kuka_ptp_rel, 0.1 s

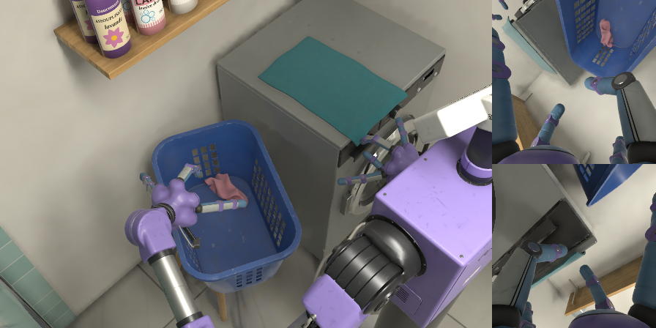R joints -48 9 124 -44 -3 46, 422 -271 845, 96 6 -27, 26 12 96, 40, tips 0 -30 179, 146 0 157, 0 29 179, -146 0 157. L joints 4 46 108 111 -80 -26, 581 269 999, 41 -71 -57, -29 49 -82, 59, tips 0 39 179, 144 0 160, 0 -39 179, -144 0 160. Camera -157 644 2226, 47 -35 -81, -65 -76 -5

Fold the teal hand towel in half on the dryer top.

R: PTP_REL {A1 0.42, A2 0.21, A3 -0.32, A4 0.28, A5 -0.13, A6 0.00}
R: GRIP(39.9)
L: GRIP(59.1)
